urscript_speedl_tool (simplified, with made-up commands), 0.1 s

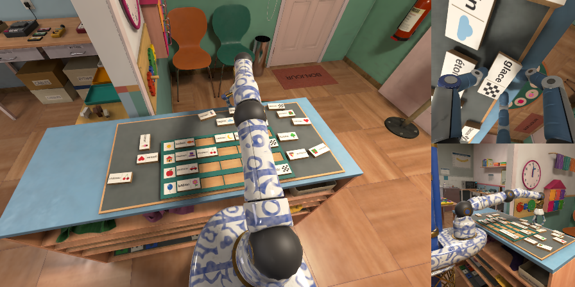R 109 636 731, -1 100 3, -10 -3 99, 50, tips 0 -36 147, 26 17 146, -26 17 146. Base. Camera 664, 0 79 62, 100 0 0

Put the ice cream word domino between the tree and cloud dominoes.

speedl(in_tool([0.000, 0.000, 0.000, 0.00, 0.00, 0.00]), a=5)
rq_move(199)
set_thumb([0.000, 0.024, -0.005])
set_index([-0.022, -0.021, -0.004])
set_middle([0.000, 0.000, 0.000])
set_base([0.000, 0.000, 0.00])
